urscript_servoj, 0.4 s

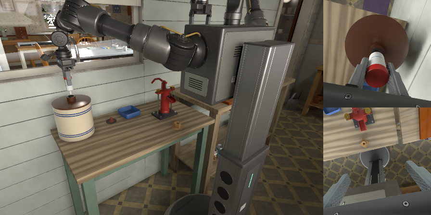R joints 152 21 -95 122 -69 58 -160, 316 -114 556, 0 0 -100, 0 -100 0, 110. L joints 114 40 -132 61 -76 28 18, 600 505 303, 0 0 -100, 100 1 0, 35. Torso joints 821. Base. Camera -436 725 617, 71 -57 -42, -61 -79 3
servoj([2.6476, 0.3731, -1.6521, 2.1255, -1.2017, 1.0068, -2.7987]) # right
rq_move(0) # right
servoj([1.9925, 0.7001, -2.2968, 1.0574, -1.3341, 0.4932, 0.3090]) # left
rq_move(173) # left
set_torso([0.821])
set_base([0.000, 0.000, 0.0000])

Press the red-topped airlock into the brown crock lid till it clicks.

servoj([1.9611, 0.7098, -2.2945, 1.0700, -1.2968, 0.4750, 0.3293]) # left
rq_move(255) # left
set_base([0.000, 0.000, 0.0001])
